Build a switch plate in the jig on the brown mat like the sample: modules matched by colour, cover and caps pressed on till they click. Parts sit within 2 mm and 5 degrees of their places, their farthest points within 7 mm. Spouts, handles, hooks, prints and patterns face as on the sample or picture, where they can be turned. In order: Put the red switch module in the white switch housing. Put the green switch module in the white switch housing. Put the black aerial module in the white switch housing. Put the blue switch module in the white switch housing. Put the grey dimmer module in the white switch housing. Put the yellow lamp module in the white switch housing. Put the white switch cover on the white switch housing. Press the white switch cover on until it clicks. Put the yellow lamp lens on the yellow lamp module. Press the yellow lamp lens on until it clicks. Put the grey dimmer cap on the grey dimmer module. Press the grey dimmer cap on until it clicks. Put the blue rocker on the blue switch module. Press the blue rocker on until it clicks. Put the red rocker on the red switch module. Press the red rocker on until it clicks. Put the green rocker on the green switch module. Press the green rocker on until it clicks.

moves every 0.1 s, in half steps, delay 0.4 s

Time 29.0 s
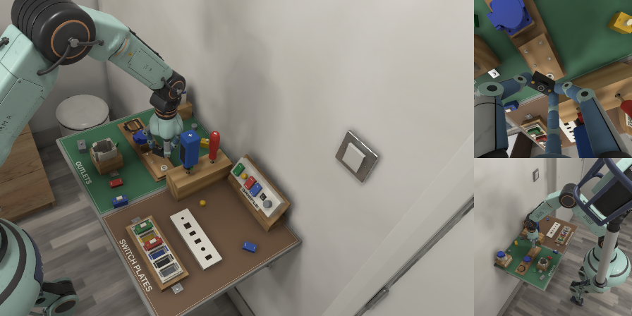C548 R473719442501600501593500464027t500454647i508506647m493505646e434594397

R493500400498472501500
R513500399498464501500
R530500401498460501500
R543500405498456501500
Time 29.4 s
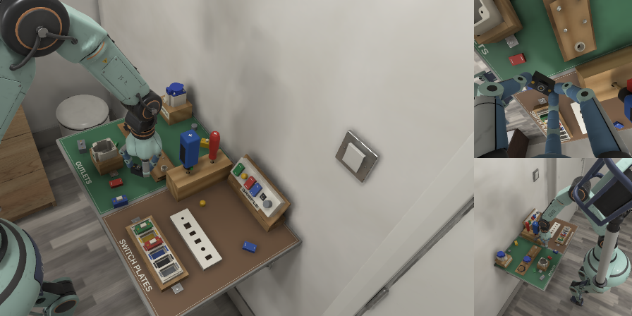C548 R464719424500600501596500472027t500454647i508506647m493505646e429587389

R553502407497450499500
R560504411499450498500
R565506412500450500500
R562512419497452499500
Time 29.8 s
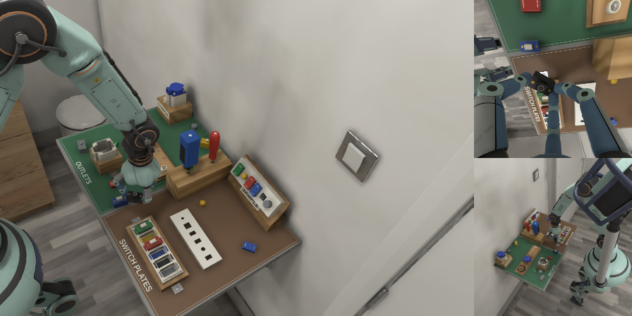C548 R469719399500600501600500504027t500454647i508506647m493505646e431582376

R555520424497456499500
R544530441497464499500
R533536458499476498500
R518532477500486500500
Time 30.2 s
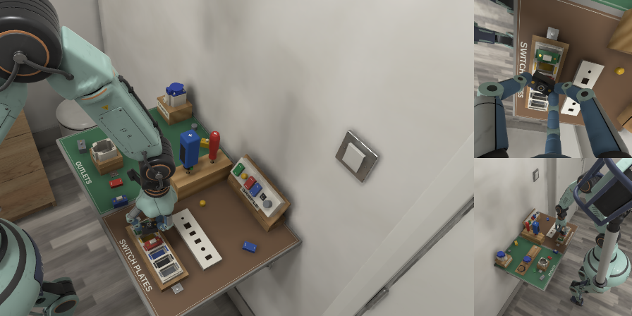C548 R482721380500600501592500540027t500454647i508506647m493505646e438584369

R508524494
R502514499
hold
R498500501499500498500
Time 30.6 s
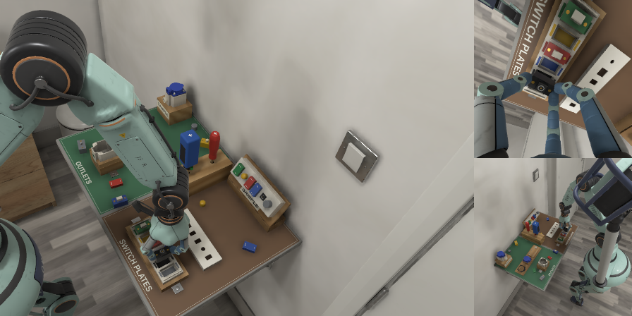C548 R489727370500600501582500558027t500454647i508506647m493505646e446590365

hold
hold
hold
R500502500501498502500
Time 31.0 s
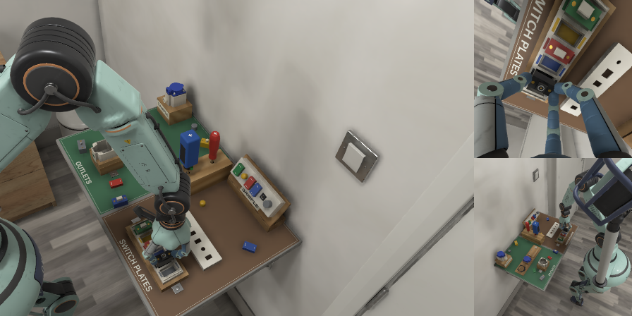C548 R489729370500600500581500558027t500454647i508506647m493505646e448591365

R499502503500496504500
R499502503500496504500
hold
R500502500
R500504500
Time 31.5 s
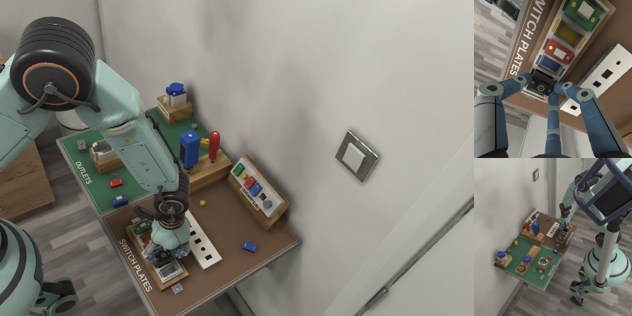C548 R489729370500600500581500559027t500454647i508506647m493505646e447591366

R500504500
R500506500
R500508500
R500508500
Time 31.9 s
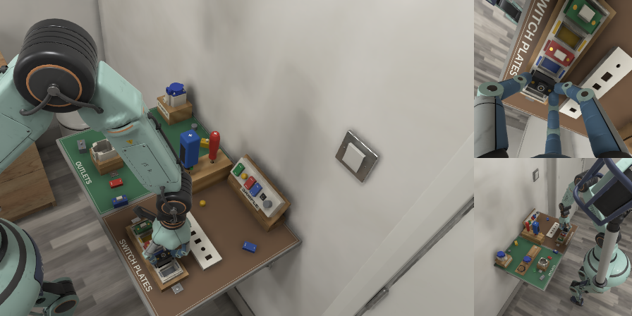C548 R489730370498600500580501560027t500454647i508506647m493505646e448592366

R500508500
R500510500t500501500i501499501m498499501
R500508500t500502499i502498500m497499501
Rt500503499i503497500m496498501
